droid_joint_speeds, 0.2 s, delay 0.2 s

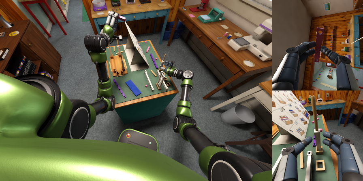R joints -2 23 78 73 -75 26, 752 -32 122, 81 51 -29, 53 -85 0, 27, tips 0 -23 145, 12 22 146, -12 21 147. L joints 16 24 132 11 -86 -17, 665 315 466, 94 -7 33, 34 18 -92, 12, tips 0 16 145, 12 -13 146, -12 -13 146. Torso joints 527. Base. Camera 98 20 735, 47 15 -87, 30 -96 0

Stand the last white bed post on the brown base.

[-0.01, 0.01, -0.02, 0.00, 0.01, -0.01, 0.80, 0.000, -0.005, 0.005, 0.000, 0.001, 0.005, 0.000, 0.011, 0.005, 0.00, 0.00, 0.00, 0.00, 0.00, 0.00, 1.00, 0.000, 0.000, 0.000, 0.000, 0.000, 0.000, 0.000, 0.000, 0.000, 0.000, 0.000, 0.000, 0.00]
